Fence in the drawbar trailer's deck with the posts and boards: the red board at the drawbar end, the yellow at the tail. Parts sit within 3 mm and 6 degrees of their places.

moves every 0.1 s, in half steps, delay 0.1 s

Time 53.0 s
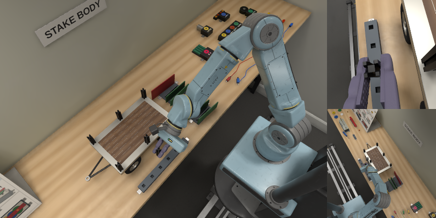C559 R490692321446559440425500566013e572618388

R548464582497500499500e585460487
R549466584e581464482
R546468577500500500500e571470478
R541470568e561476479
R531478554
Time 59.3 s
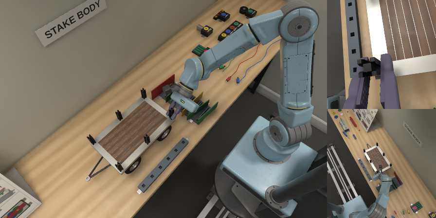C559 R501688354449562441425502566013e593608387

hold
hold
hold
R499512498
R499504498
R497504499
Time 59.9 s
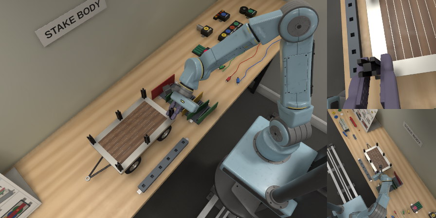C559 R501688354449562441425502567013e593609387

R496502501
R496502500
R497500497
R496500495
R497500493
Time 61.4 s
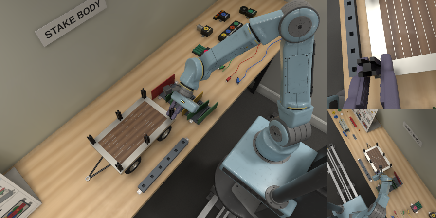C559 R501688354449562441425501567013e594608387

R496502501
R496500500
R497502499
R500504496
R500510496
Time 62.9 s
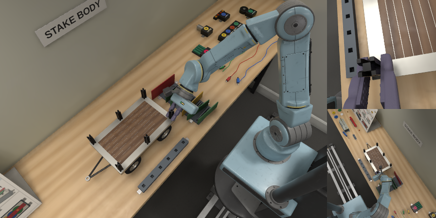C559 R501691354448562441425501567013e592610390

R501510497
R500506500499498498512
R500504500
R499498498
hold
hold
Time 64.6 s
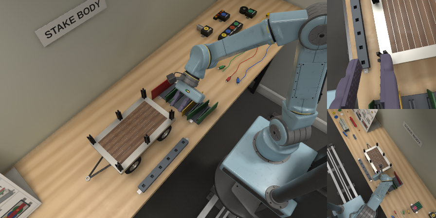C559 R508675357449566445427501569025e603601371

R592526529506506493500
R588524529506506493500
R568518521
R545512513503502497500
R522508507
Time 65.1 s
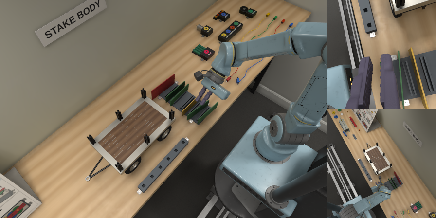C559 R530680365449571452431500573011e609597350

hold
R501502502
hold
R501502502
R499520509500502500500
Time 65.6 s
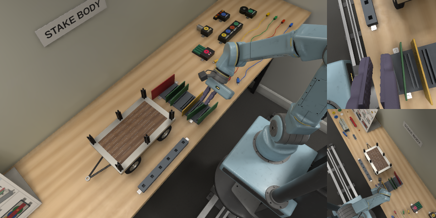C559 R533681366449572452432500573011e610596347

R496542519500504500500
R496564529500506500500
R497580537500508500500e505524631
R496580534500508500500
R498574529500508500500
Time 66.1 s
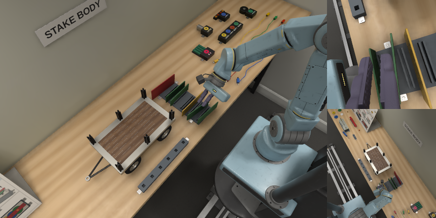C559 R532694372447572454435500576011e610599368

R499560513
R502552506
R502536499
R503516497502500499488
R504506494
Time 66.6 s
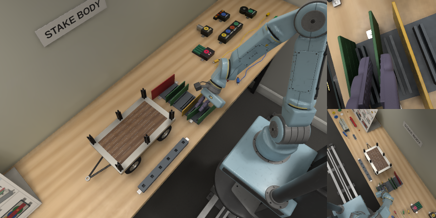C559 R532709376446572456437500578011e608607390

hold
hold
hold
hold
hold
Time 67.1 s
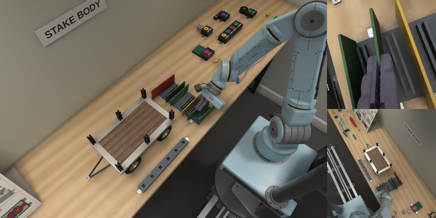C559 R532710375446572457437500578002e608608390

R500478500
R497454499
R487430494
R478414491498498501500
R472400487498496501500
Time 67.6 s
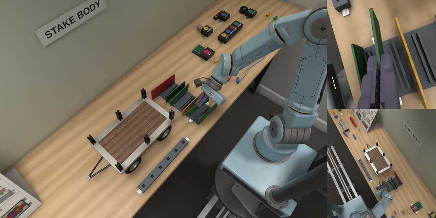C559 R531699374446572457437500578002e609602378

R469392486500494500500
R466396483500494500500
R459402481
R439420474499496503500
R418440465499494503500e490506542
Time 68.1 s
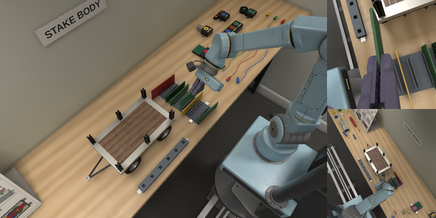C559 R521671369448573455434500575002e609597355

R405466459498494501500e477514579
R400484456500496500500
R394494452500496500500
R394496452501496502500
R394496452501496502500
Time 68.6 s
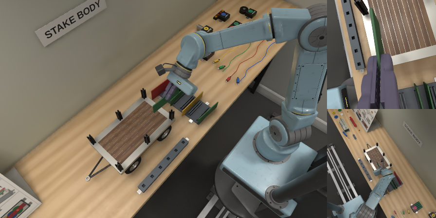C559 R496664358451572452431500572002e600601371

R397496453500496500500
R394496452498496501500
R396496452499496503500
R397496453501496502500
R397496453500496500500
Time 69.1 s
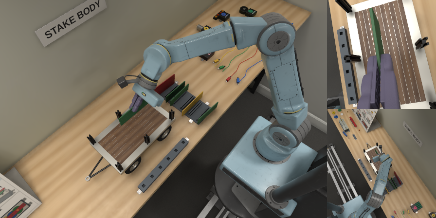C559 R468663345452572450428500569002e575611376

R399498455500496500500e401558482
R407500458501496502500
R429500469
R451500478500498500500
R477500490
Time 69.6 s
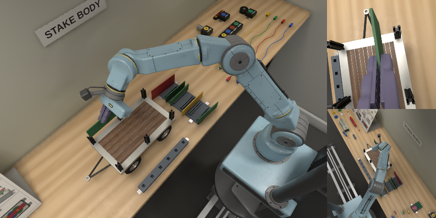C559 R445662334454572448425500567002e551625371

hold
hold
R500500500
R499502503
R497512514
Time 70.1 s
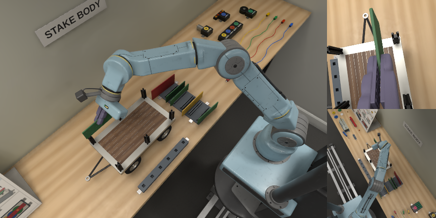C559 R443662334454572448425500566002e548627369

R495526527501500502500
R494536534
R495538532
R496536519
R499530509
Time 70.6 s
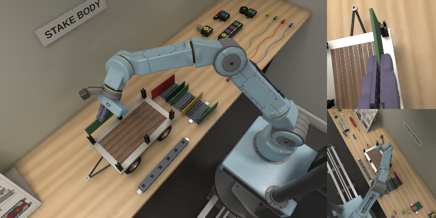C559 R442669341453572448425499566002e547630373

R501524502
R500520500
hold
R500504500
hold
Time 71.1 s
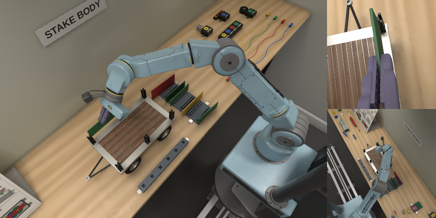C559 R442674341453572448425499566002e547631375

hold
R500514500
R500530500
R500540500
R500540500
R500534500
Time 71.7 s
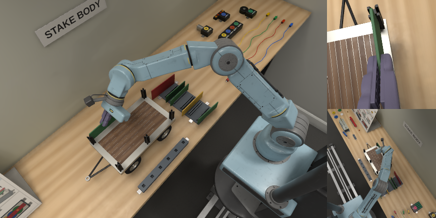C559 R442681341453572448425499566002e546632376

R500528500500500500510e496510512
R500516500500500500506e499506509
Re500504504
hold
R500500500
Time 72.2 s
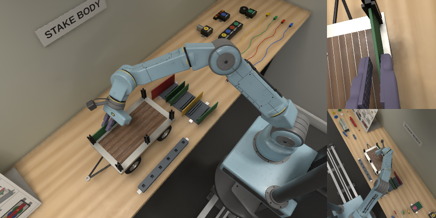C559 R442686341453572448425499566012e545634378

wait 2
R499490503
R495478504
R495466504
R498462501
R500462500
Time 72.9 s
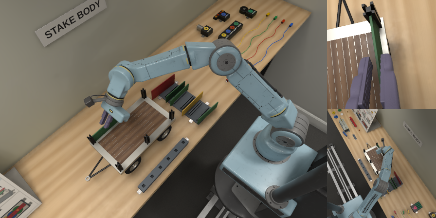C559 R441681342453572448425499566012e545634377

R500466500
R498480501
hold
R500500500
hold
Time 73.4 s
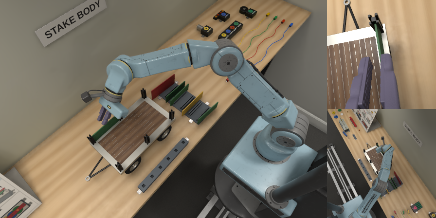C559 R441675342453572448425499566012e546632375

B500499500
B500492500
B500478500
B500463500
B500452500
B500447501
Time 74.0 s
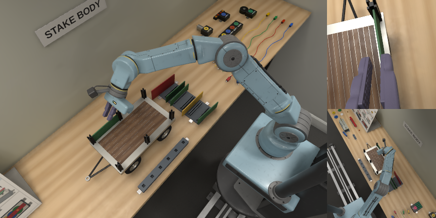C559 R447675348453572448425499566012e552632382

B500446501
B500451500
B500462500
B499477500
B499492500
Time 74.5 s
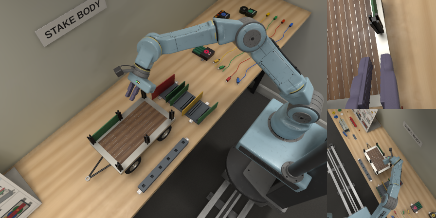C559 R465675368453572448425499566012e569632402

hold
hold
hold
hold
hold
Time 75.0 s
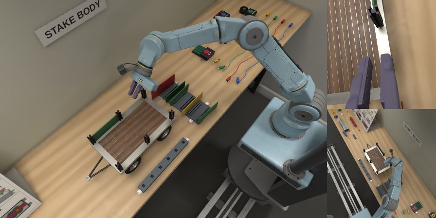C559 R466675369454572448425499566012e571632403

hold
R521504499
R545508496
R573508496500502500500
R592514493
R602514493500502500500
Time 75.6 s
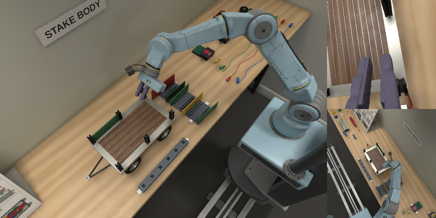C559 R475676369453572448425499567012e578625405

R604516493500502500500
R606516492499502498500
R608518491499502498500e580460508
R608518491499502498500e580466508
R606518492e581468504
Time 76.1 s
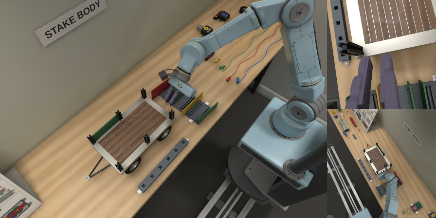C559 R503681366452572449427499568012e601612408

R606516492500502500500e579472500
R606516492e581474493
R600514492499502498500e577476484
R589514492e569476472
R568510494e553482476
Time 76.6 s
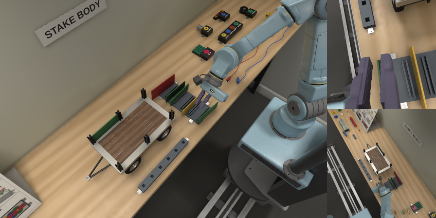C559 R532685365451572451429500570012e623604406

R550508496500500500500e538490488
R525504497e521496499
hold
R500500500
hold
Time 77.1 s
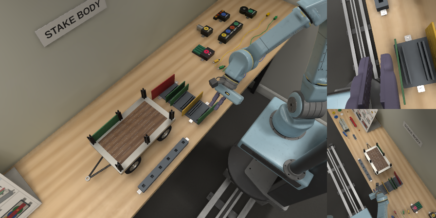C559 R543687363451572451429500570012e632602403

hold
R498514507
R497532516500502500500
R497550527499504498500
R498560533500504500500
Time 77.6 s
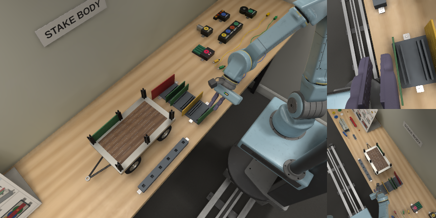C559 R543691365451572451429500571012e629603408

R496562529
R497556520500502500500
R500548506
R503542501
R502528499
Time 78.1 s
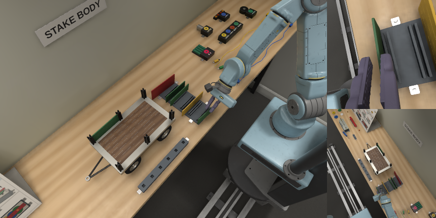C559 R542706371450572452431500572012e620615427

R503514497500500500488
R503504497
R503502497
hold
hold
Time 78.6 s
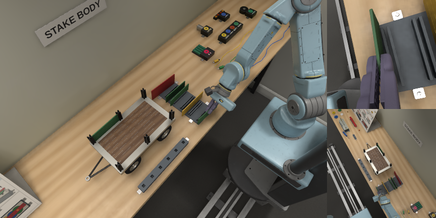C559 R542710371449572452431500572003e617619432

R500500500
hold
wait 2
R498480501
R494456500
R477434496
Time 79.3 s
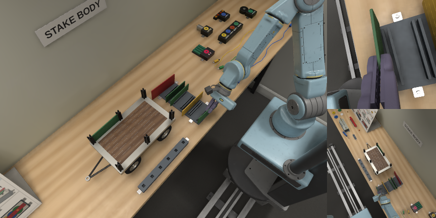C559 R542707371450572452431500572002e618617430

R457420495500498500500e518438395
R448410492e512448395
R443408491500498500500e505464412
R443408491500498500500e498478432
R441410490500496500500e491488454
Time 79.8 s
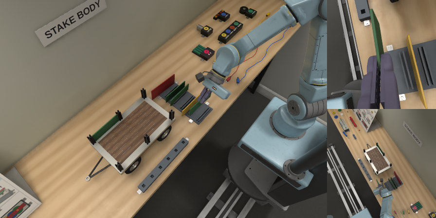C559 R530684369451572451430500571002e623603404

R432416489e474500478
R419430490500498500500
R405450487498498501500
R396470486498496501500
R392486485
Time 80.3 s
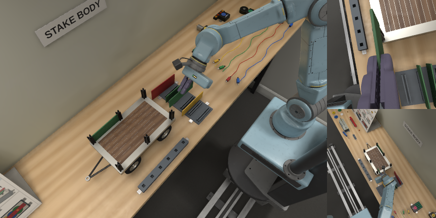C559 R509665366453572450428501569002e614604399

R391492483501498502500
R389492482501498502500
R391494483501498502500
R398494485501498502500
R405494487500498500500
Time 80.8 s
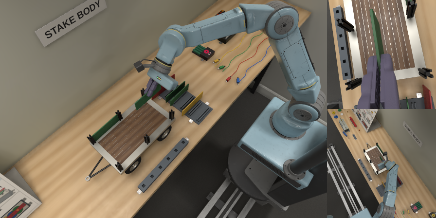C559 R480663361454572449426500567002e587617400

R426494490
R448496492
R475496497
hold
hold
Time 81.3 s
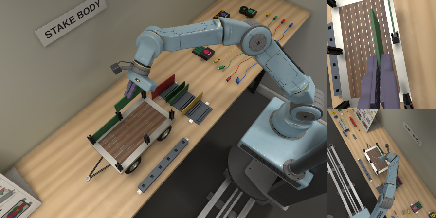C559 R465662359454572449426501567002e570629394

hold
R499512513501498502500
R496526529
R494534536498498501500e496516534
R496536529498498501500e495518532
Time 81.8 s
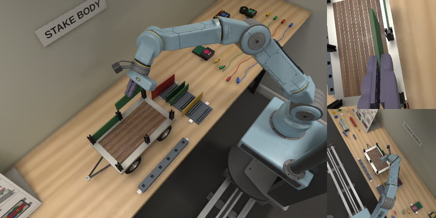C559 R465665363454572448425500566002e570630396

R497534520
R498528507
R500524500
R502520499
R500512500
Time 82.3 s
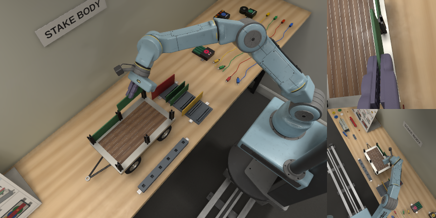C559 R464673366454572447425500566002e569633401

hold
hold
hold
R501514502
R501530502
R500540500
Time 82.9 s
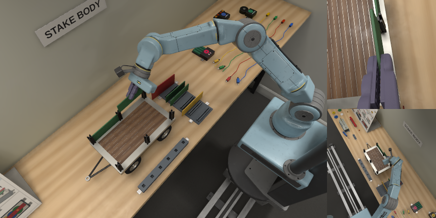C559 R464674366454572447425500566002e569634402

R500540500500502500500
R500536500
R500528500500500500510
R500516500500500500506
hold
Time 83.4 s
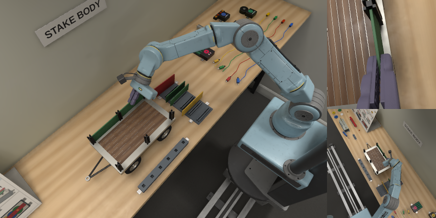C559 R464685367454572448425500566007e568636404

hold
hold
hold
R499490503
R495478504
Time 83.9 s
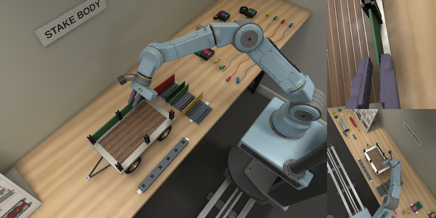C559 R464685367454572448425500566012e568636404

R497466503
R503460503
R531466514
R559478527
R584488537e576446542
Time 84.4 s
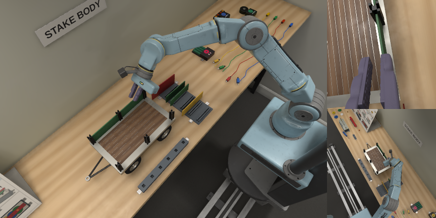C559 R468677369454572448425500566012e571632403

R593496537e583448544
R597504540e584454537
R596510539e582460531
R594520539499502498500e578468530
R591530538
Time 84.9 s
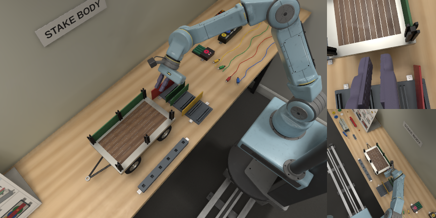C559 R493677380453572448425499567012e593619413

R586538534
R576538531
R558530523
R538520516
R517512506
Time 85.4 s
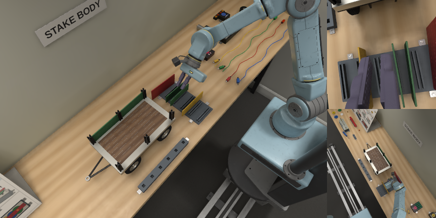C559 R513686387453572448426500567012e609614420

R505504502
hold
hold
R497516508
R496534517
R495554527
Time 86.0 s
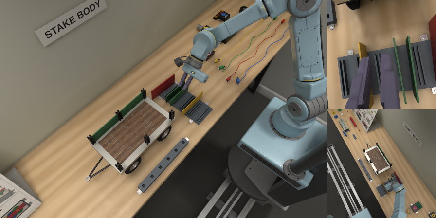C559 R514688389453572448426500567012e610615422

R494564530500498500500
R495564526
R496554517e481534535
R500546506e485530527
R499540503e486524520
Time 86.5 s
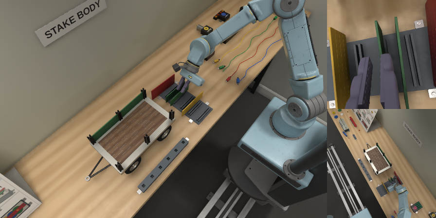C559 R512704395454572448425500566012e604624431

R502526499
R503512497500500500488
R505506496
hold
hold
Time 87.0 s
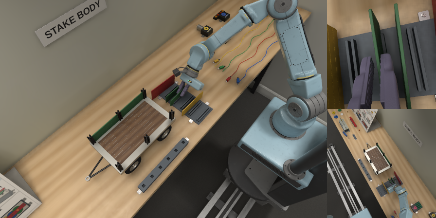C559 R513710395454572448425500566005e603628435

R502498499
hold
hold
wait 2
R499480498
R499456496
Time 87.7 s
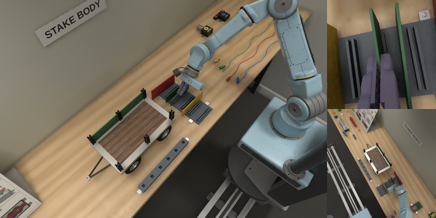C559 R513710395454572448425500566002e603628435

R492430484
R484418468
R476410453
R473410446e501462440
R466422434e489472442
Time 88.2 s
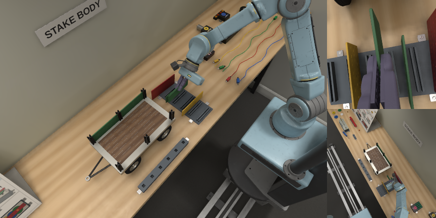C559 R510692388454572448425500566002e605618423

R461440421e476482443
R455458410e464490445
R453470409e457498448
R451476403e454502445
R452476401e453504443
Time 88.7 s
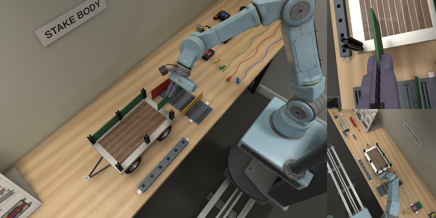C559 R499676367454572448425500566002e598613408

R452476403e453508443
R452476403e452512441
R453476404e453514439
R454474406e453518437
R453476404502500499500e452524435
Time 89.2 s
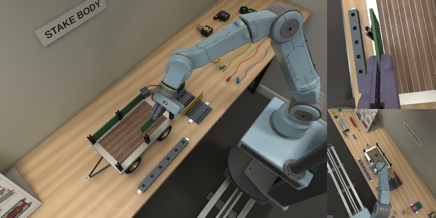C559 R486670340454572448425500566002e586616392

R453476404
R455478408
R457480416
R467484435
R479488457
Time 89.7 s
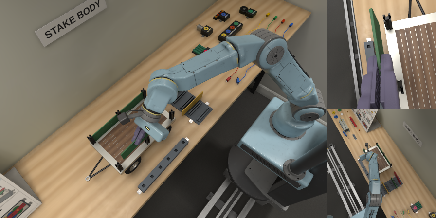C559 R474663315455573448425500566002e572624373

R490492478
hold
hold
hold
R497514516501500502500
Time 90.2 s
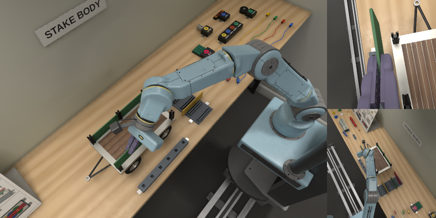C559 R471662309454572448425500566002e569627368

R496528529
R496534536
R497536531
R497534520
R498530507
